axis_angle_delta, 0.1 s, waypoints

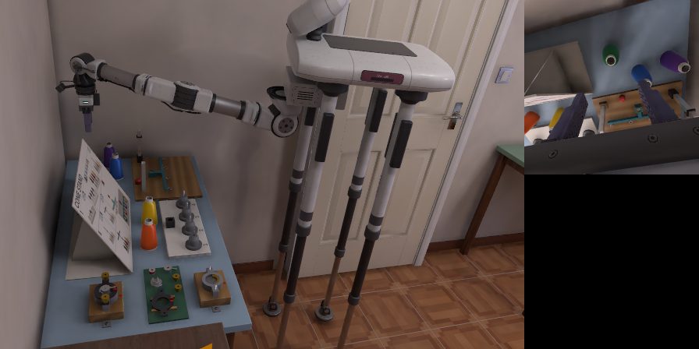R 935 -2 276, -1 0 -100, 25 -97 0, 68. Base. Camera 432 1552 998, -8 -87 -49, -99 3 11

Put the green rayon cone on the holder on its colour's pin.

position: 0.0 0.0 -0.4; rotation: 0.15 -0.92 0.36 0.4
base: 0.0 0.0 0.0
